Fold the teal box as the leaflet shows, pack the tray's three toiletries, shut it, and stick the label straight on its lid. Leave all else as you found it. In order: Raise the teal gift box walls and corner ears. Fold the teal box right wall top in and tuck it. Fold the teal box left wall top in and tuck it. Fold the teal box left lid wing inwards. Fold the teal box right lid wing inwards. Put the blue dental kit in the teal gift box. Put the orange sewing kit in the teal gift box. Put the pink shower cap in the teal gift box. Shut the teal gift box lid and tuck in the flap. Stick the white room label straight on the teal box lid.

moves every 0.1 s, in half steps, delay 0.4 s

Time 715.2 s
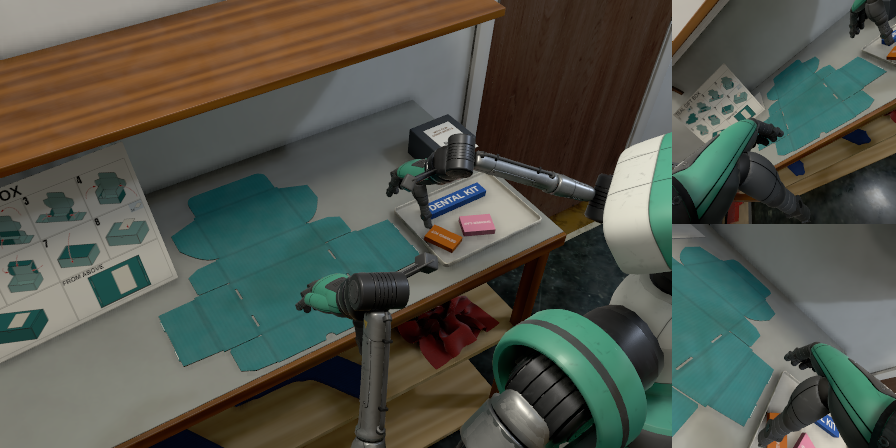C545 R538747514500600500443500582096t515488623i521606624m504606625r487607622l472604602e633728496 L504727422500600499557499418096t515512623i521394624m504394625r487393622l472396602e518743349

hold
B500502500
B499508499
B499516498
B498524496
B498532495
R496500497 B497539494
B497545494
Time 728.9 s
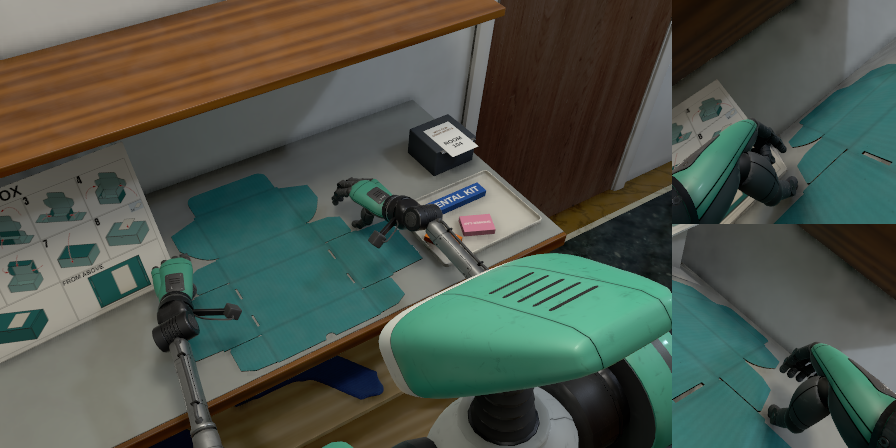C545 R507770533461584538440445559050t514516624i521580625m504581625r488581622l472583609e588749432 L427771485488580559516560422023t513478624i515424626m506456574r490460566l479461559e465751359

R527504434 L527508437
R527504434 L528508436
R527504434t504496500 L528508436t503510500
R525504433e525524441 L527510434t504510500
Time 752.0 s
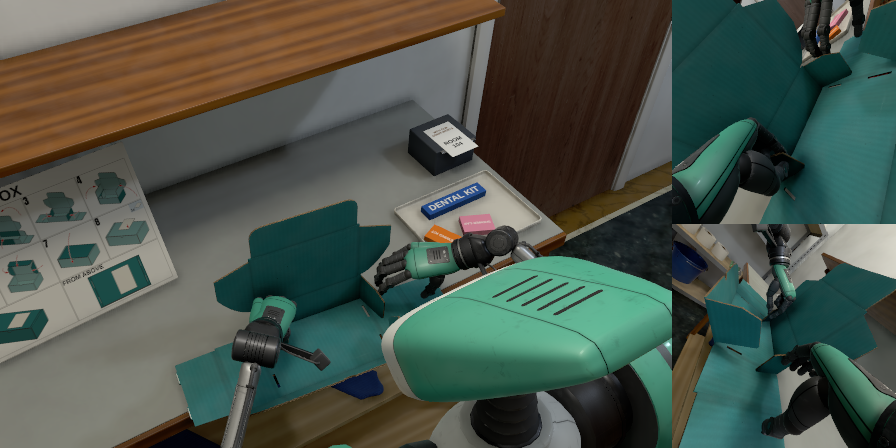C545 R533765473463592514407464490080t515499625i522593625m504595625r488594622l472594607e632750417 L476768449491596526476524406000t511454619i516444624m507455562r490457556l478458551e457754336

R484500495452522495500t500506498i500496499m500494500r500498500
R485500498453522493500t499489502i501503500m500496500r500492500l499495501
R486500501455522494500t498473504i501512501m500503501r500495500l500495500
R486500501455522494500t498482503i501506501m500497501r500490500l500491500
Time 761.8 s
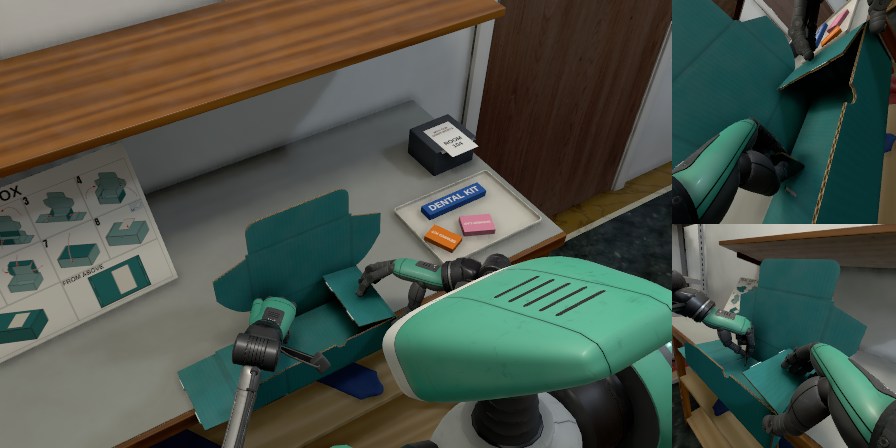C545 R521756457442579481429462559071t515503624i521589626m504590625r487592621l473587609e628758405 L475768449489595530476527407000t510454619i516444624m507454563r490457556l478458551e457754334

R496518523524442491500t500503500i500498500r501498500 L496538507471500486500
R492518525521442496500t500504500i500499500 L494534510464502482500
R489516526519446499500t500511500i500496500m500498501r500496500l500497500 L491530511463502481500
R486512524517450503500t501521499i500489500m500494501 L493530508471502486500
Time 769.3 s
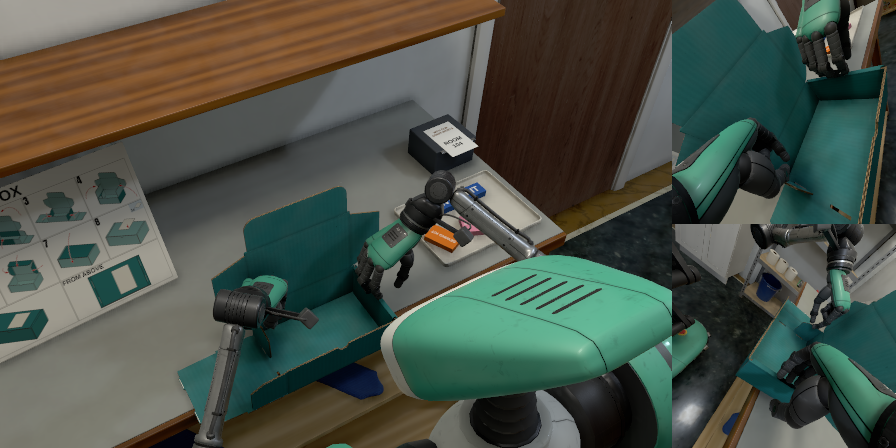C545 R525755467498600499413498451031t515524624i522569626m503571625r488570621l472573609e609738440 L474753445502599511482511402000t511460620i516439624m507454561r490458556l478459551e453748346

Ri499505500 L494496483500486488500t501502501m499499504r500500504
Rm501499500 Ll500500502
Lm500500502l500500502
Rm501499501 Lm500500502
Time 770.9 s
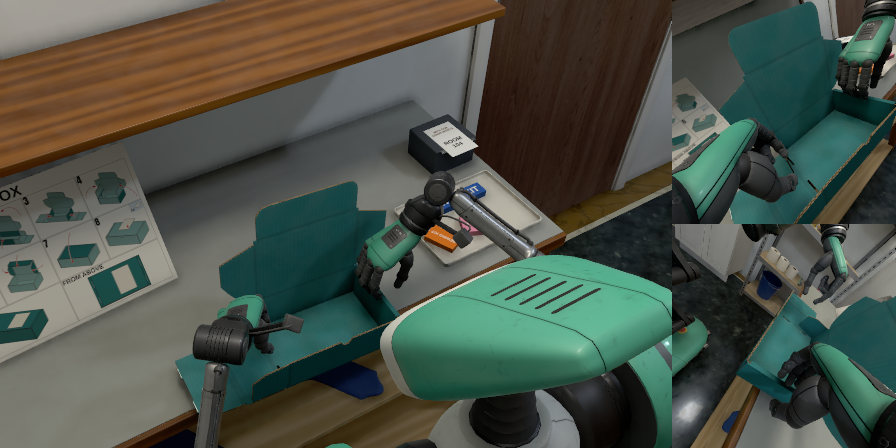C545 R525755467498600501413499451029t515524624i521570626m504566624r488570621l472573609e609738440 L472746430523596517516514402014t515474625i515433625m506456574r490460566l479461559e455753331

Lt501523497i505480497m499443527r497433536l492439536
Lm500466508r500453513l493439514
Rm499510504 Lm501482500r501478500l497465498
Lr500491499l500488495
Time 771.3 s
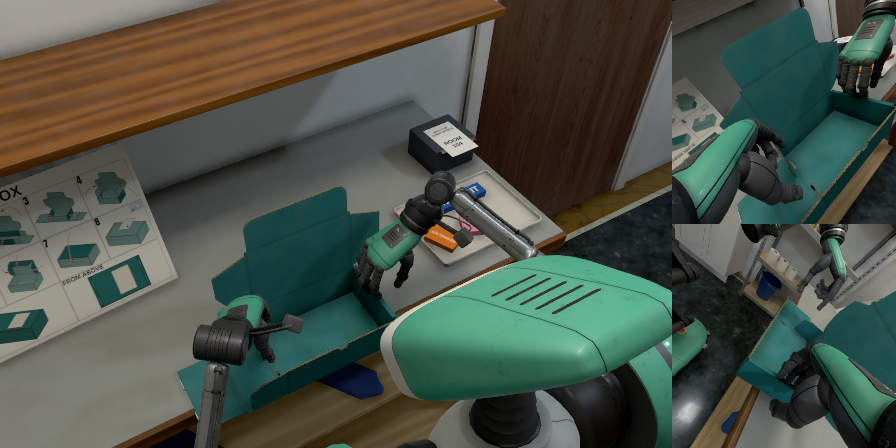C545 R525755467498600500413498451031t515524624i521570626m504571625r488570621l472573609e609738440 L472746430523596517516514402054t515495626i517408627m504444609r489456598l479463579e455753331

Ll500494497
hold
R497508501500500496500t500495500i500505499m499515504r500505500l500505500 L489504496504492486500t499490502i500505501m500505500r500505499l500502501
R488472500502500497500t500489500i500511500m499522503r500511500l500510500 L471508478509476461500t499485502i500510501m500511500r500511499l500508504
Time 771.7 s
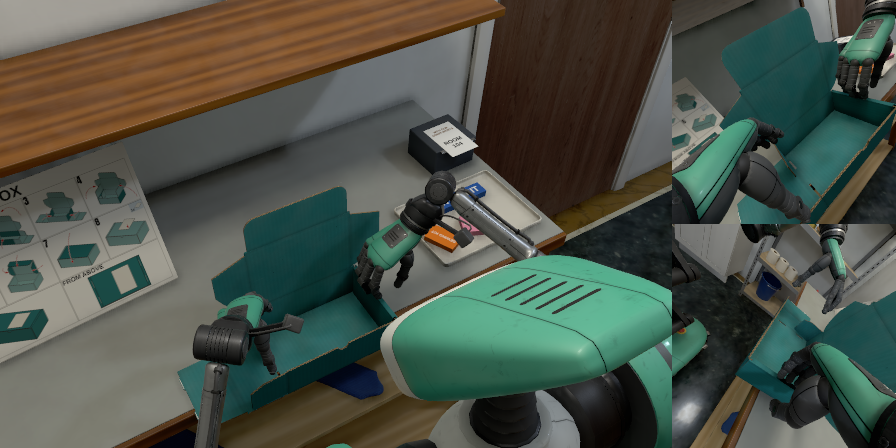C545 R525755467498600500413498451031t515524624i521570626m504571625r488570621l472573609e609738440 L472746430523596517516514402096t516512623i521396625m504396626r488399623l472401605e455753331

R466452492509500501500t500485500i500515499m499526501r500514500l501512500 L463512472511470453500i500510500m500512500r500511500
R431458479519500507500i500511500m500507497r500511500 L475506479507482472500t500496500i500506499m500505500r500505500l500506503
R409486470525500512500m501496497 L493502492503494490500t500498499i500500499m500505500r500505500l500504502
R403506471526500515500m501492498l499503500 Lt501500500i500499500m500501500
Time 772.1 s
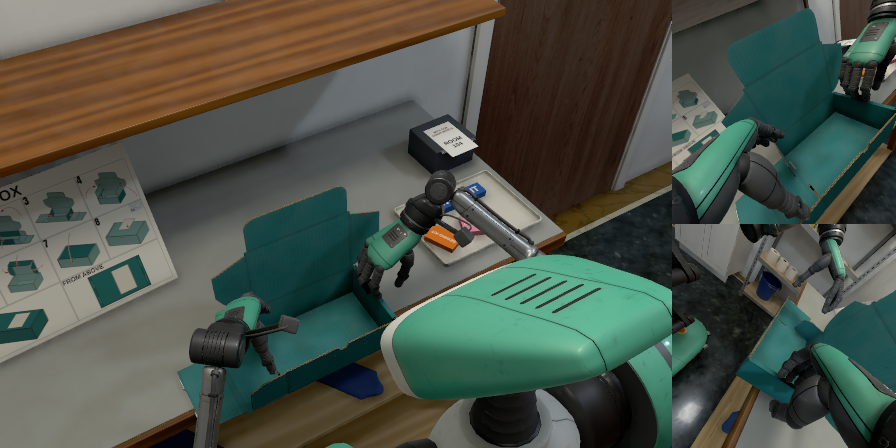C545 R525755467498600500413499451039t515521624i521572625m504578628r488573621l472575609e609738440 L471746430529594520520514403093t515507624i521400626m504397625r487398622l472398604e455754330

R418530478522500513500m501495499 Lt500488500i500505500m500504500
R451564485516500509500 Lt500498500i500501500m500501500
R479592492m500499500 L491502492503492488500t500490500i500505500m500503500
R495606497 L475508476508476463500t500505500i500499500m500501500e549526464
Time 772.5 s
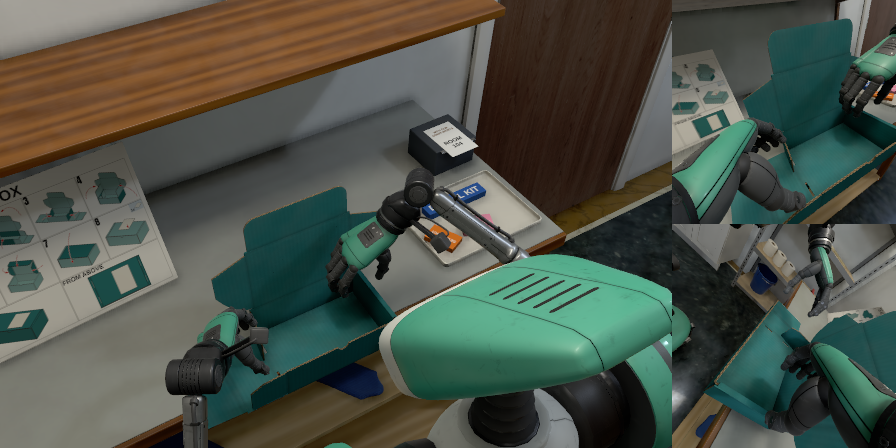C545 R510748464493599514413501451064t515508624i521585625m504589626r488586621l473586609e602737442 L468747427543586528534514407076t515498625i521407626m504407625r487407622l472406607e460758321

R500596500 L461520463514464444500e583538444
R501568498 L460536458517456438500
R500544500 L471558467515456451500
R501532498 L494586483507462472500
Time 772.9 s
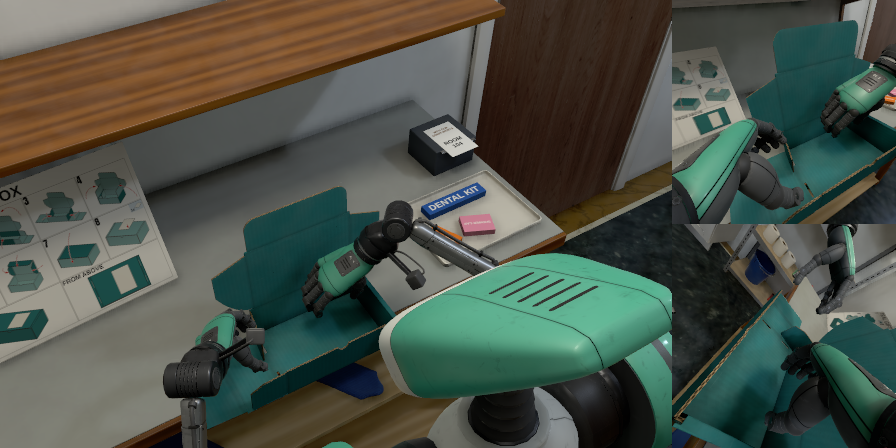C545 R500762462488597523413501451063t515508624i521586625m504586625r488586621l472588609e598742438 L466747426547583531539512409065t515490625i521411626m504409625r487409621l472407608e461758321

R503536502 L506586510501472491500
R502536504i502502501 L496552546
Ri502502501 L493518572499500502500t500502500i500498500m500498500r500498500l500499500
Ri503503501 L507504578500508500500t500502500
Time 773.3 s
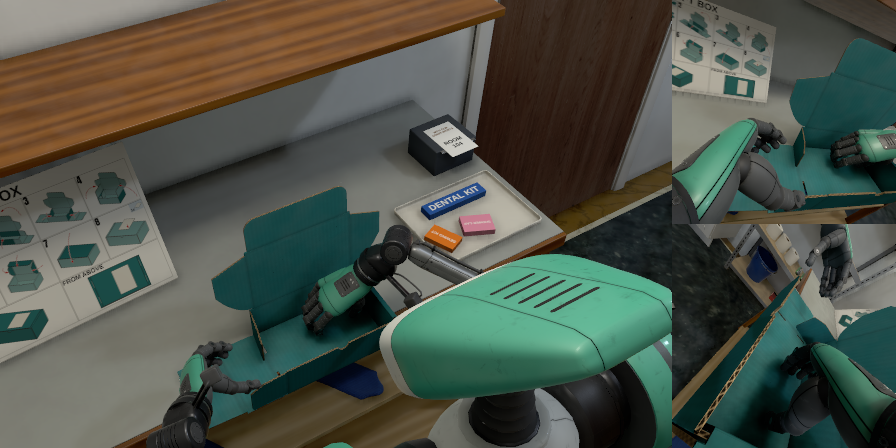C545 R500773461486596523413499451062t515508624i520584625m504586625r488586621l472588609e600746435 L460755419560557556567502426072t515496625i521410626m504410625r487409621l472407608e481765309

Rt502501501 L532502572500518500500t500504500i500496500m500496500r500496500l500497499
Ri503504501 L549500563500532500500
Ri504505501 L557500554499538502500t502506500i500496500m500495500r500496500l500495498
L559500546500534500500t503506499e479498548
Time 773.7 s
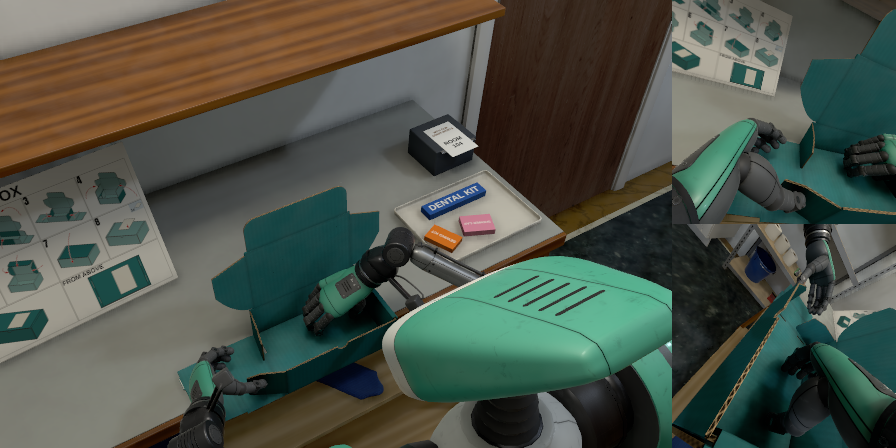C545 R500773461485596523413498451062t514507624i519583625m504586625r488586621l472588609e601746434 L460764428557556560572501431075t515499625i521409626m504409625r487408621l472407608e488767312

Ri504505501 L561502542498522499500t504506499i501496500m500496500r500496500l500497499
Ri504506501 L560502540498510499500i501496499
L546500532e504500514
Rt501501500i504506501 L524500519i500499500m500498500e496498502
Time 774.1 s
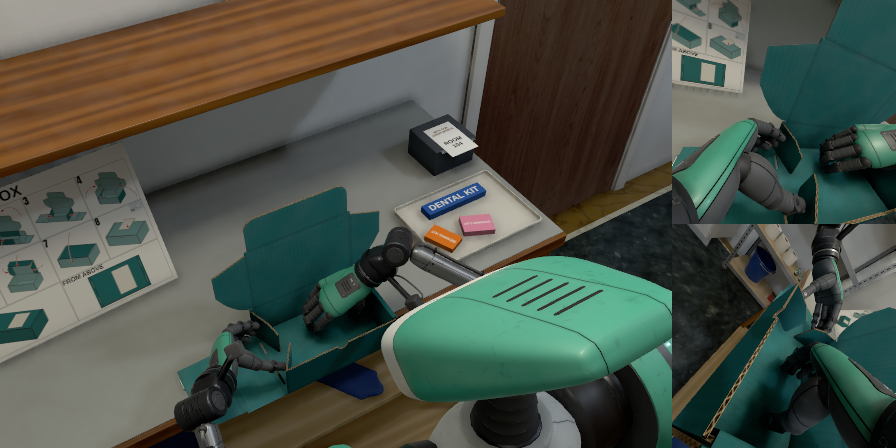C545 R500773461486596523413499451062t515507625i520583625m504586625r488586621l472588609e601746434 L471764439569556546555501416085t513504625i520404626m504404625r487404622l472403606e481767323

Ri504506500 L490502501t500498501i500502501m500499500r500503500l500501500
Ri504506500 L456502481t499489502i500506501m500502500
Rt501500500i504507500 L431504467t499479502i499511501m500505500
L424502463t500471500i499514501m500508500
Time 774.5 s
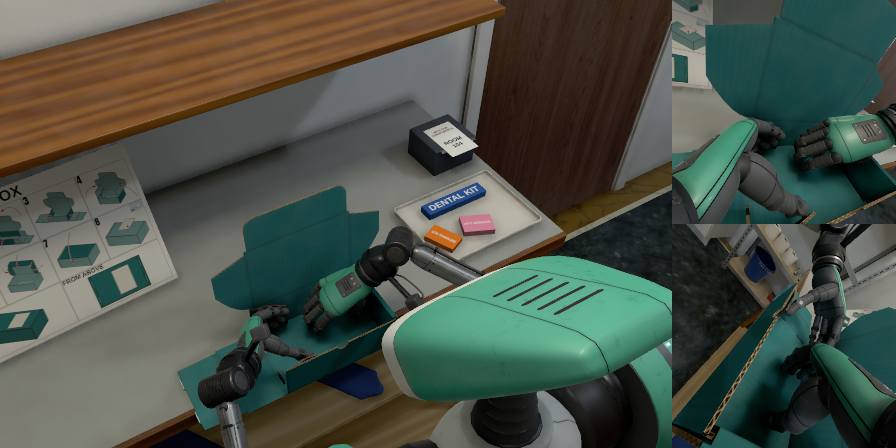C545 R500773461485596523413498452061t515509625i521584626m504586625r488586621l472588609e601747434 L482763446572556540549500413091t516507624i521400625m504402625r487401622l472402606e481767329

L426502464t501477499i499512501
L427502462t500492499i500505500
L439504469t499524499i501489499m500495500
Rt501499500 L466502487
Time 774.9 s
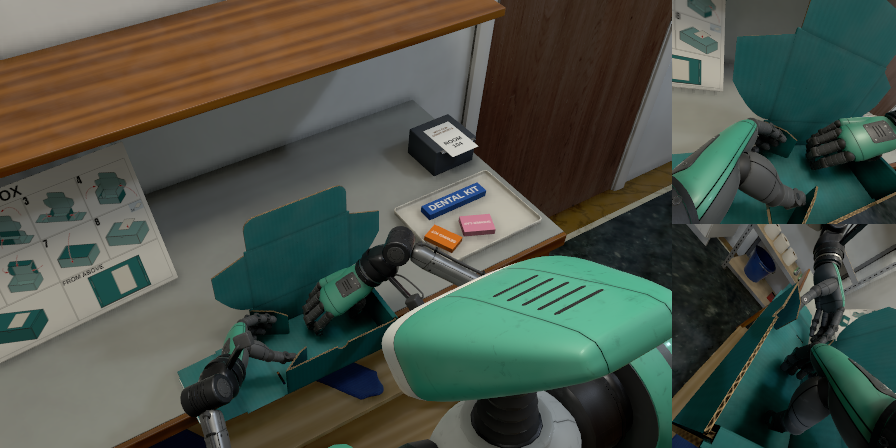C545 R500773461485596523412498452061t515509624i521585625m504586625r488586621l472588609e601746434 L474763441572556541549500413070t515492626i521409626m504406626r487403622l473406608e478766326

Ri504507500 L488502500500500500500
Rt500499500 Lt500507499i500497499
Ri504508500
R498502503500500500500
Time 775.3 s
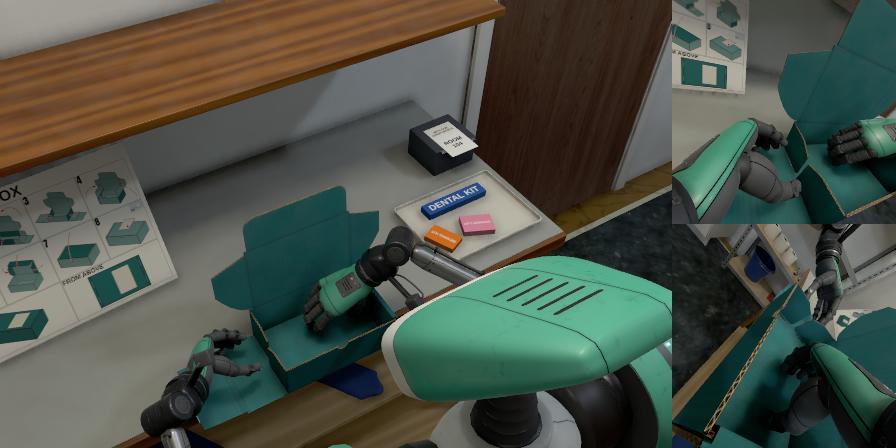C545 R500773461485596523413498452062t515509624i521585625m504586625r488586621l472588609e601746434 L461763433572556541549500413066t515490626i521410627m504407626r487403622l473407608e472764321

Ri503508501
R496504502
Ri498497500
Ri498495500
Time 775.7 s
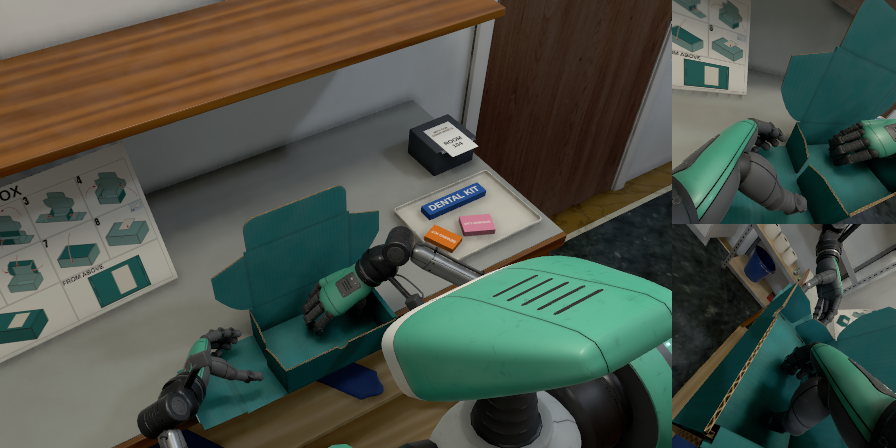C545 R500773461485596523412498452062t515509624i521585625m504586625r488586621l472588609e601746434 L460763433572556541549501413082t515502625i521404625m504405626r487403622l473407608e472764321

R500508500t500504500i498500500m500499500 L498502499
R504522498500498496500t501512500i498497501m500497500 L498504499
R507536495500498493500t501518499i498494501m500495500 L499504497498500499500
R507538495i499493501
